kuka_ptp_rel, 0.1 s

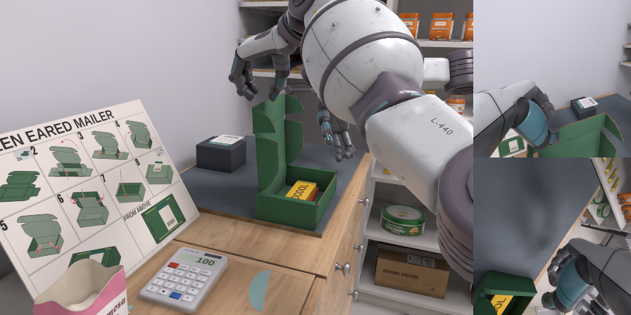R joints 73 42 -56 83 96 -108 132, 659 -190 112, -30 82 -49, -40 -57 -71, 52, tips 21 22 153, 30 94 155, 6 94 154. L joints 69 33 -41 108 40 -74 58, 784 51 290, 13 -42 -90, -99 -2 -14, 26, tips 21 -35 153, 30 -81 155, 6 -81 154. Torso joints 512. Base. Camera 466 859 422, 40 -86 -31, -90 -43 1

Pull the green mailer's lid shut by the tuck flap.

R: GRIP(51.2)
L: PTP_REL {A1 -0.68, A2 0.18, A3 -0.07, A4 0.12, A5 -0.36, A6 0.55, A7 -0.02}
L: GRIP(25.8)
